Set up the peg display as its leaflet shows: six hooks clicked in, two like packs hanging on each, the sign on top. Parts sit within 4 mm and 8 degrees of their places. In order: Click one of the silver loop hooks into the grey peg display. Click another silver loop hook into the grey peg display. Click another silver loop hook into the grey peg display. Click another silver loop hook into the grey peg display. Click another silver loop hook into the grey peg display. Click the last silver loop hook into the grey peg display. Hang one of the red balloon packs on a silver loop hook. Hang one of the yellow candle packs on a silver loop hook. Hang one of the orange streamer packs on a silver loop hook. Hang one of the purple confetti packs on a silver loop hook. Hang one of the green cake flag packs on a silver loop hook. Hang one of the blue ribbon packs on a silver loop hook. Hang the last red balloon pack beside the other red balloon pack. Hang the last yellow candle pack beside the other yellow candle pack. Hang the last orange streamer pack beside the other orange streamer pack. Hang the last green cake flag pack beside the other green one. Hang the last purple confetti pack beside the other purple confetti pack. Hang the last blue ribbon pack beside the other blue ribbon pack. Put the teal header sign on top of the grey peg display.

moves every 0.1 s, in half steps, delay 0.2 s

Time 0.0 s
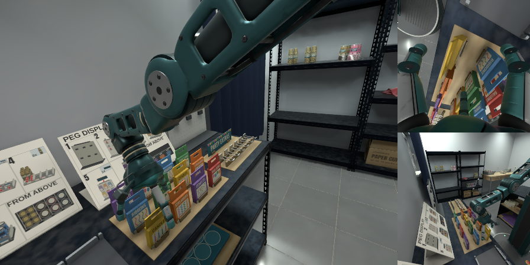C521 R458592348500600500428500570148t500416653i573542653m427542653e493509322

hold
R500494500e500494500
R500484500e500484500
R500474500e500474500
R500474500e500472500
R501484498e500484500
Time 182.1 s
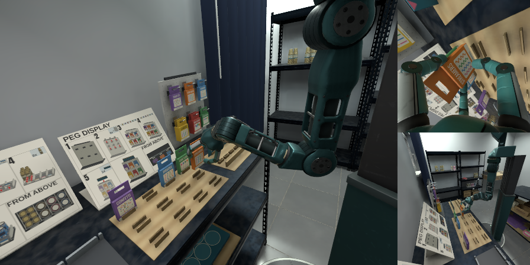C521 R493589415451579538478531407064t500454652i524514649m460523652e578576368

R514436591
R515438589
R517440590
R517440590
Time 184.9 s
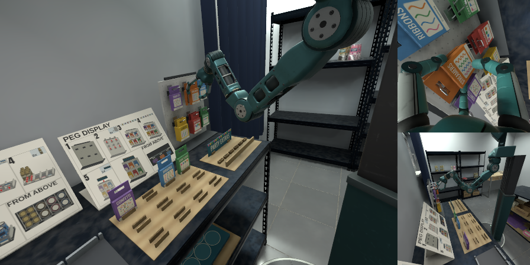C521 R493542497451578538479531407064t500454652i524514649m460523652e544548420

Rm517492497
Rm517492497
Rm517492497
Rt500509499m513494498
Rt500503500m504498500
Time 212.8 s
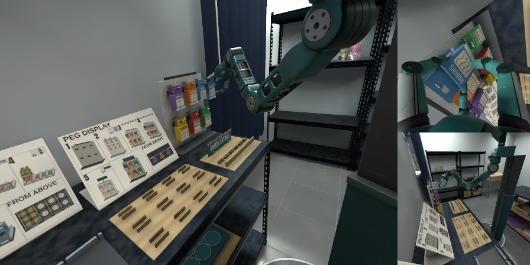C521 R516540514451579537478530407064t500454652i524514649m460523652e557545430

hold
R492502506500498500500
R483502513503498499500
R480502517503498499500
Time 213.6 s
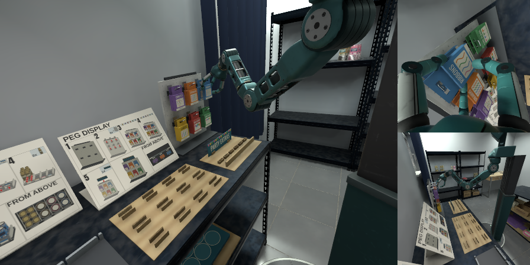C521 R511541517451578538479532407064t500454652i524514649m460523652e554543431

R486504510
R491502508
hold
hold
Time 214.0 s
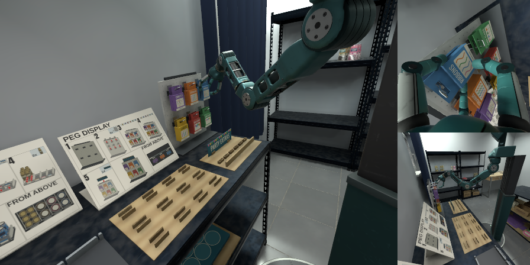C521 R508542520451578538479532407064t500454652i524514649m460523652e553541432

hold
R501500498
Rt500510499m513493498
Rt500503500m504498500
R500502500t500499500m499500500
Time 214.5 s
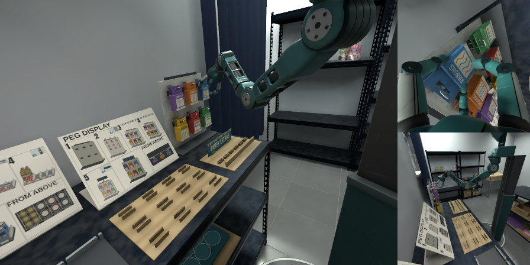C521 R508543520451578538479532408064t500454652i524514649m459523652e553541432

Rt500499500i501501500
Rt500498500i502501500m499501500
Rt500498500i503502500m499501500
Rt500495500i508504501m496502500
Rt500494500i516509503m494504500
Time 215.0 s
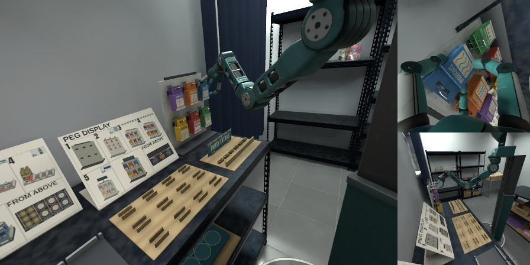C521 R508543520451578538479532408068t500452652i525514649m457525653e553541432

Rt500496500i516509503m496502500
Rt500499500i512507502m499500500
R503498499t500502500i507504501m502499500
R515492488
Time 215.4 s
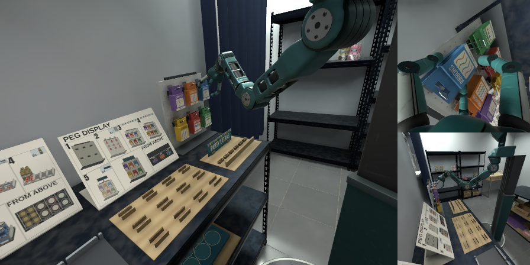C521 R508543520451578538479532408087t500446653i540523652m452528653e553541432

R530488474m502499500
R548490457498500499500
R557500443495500496500t500503500i497499500m502499500
R543532434488500485500t500508500i493496500m507496500
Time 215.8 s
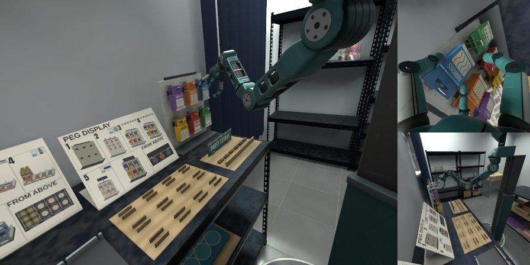C521 R511541518451578538479532408089t500448653i545526653m454527653e554543431

R520566433482500477500t500512500i490494500m510494500
R501586433478500472500t500512500i490494500m510494500
R492592436476500471500t500512500i489494500m510494500
R491592438476500471500t500512500i489494500m511494500
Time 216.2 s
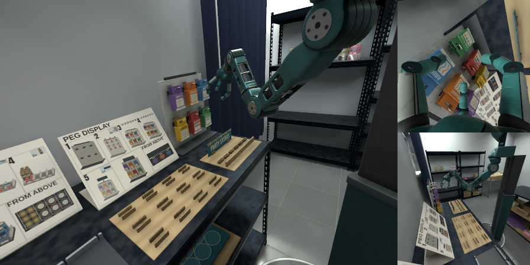C521 R520550503460586531482526405071t500457653i538522653m461522653e556552423

R493592439478500472500t500512500i489494500m511494500
R492590441478500472500t500512500i489494500m511494500
R490590440478500472500t500505500i495497500m509495500
R491588444479500474500t500504500i495497500m505497500
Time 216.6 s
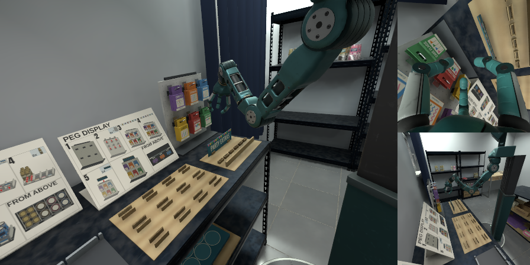C521 R519567491477596518485515402045t500471653i527515653m472516653e553556417

R493582451482500477500t500502499i497498499m502499499
R496566467489500484500t500506498i493496497m506497497
R497548482492500491500t500502499i498499499m503498499
R500526494497500497500t500504499i495497498m506497498
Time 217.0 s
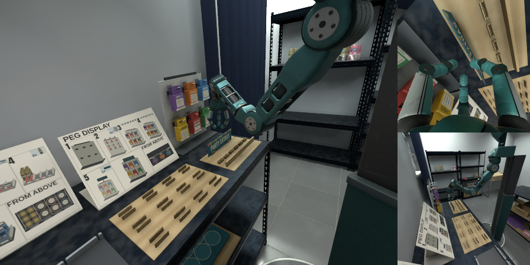C521 R518586478496600503487503401029t500478652i519511653m480512653e550559410

Rt500504499i494497498m506496498
Rt500498501i502501501m498501501
hold
R498502499
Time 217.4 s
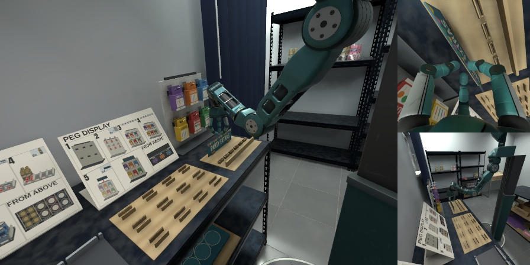C521 R518593476500600500487500401015t500483651i513507650m487508650e550560408

R500514500
R502528501
R502536501
R500534500
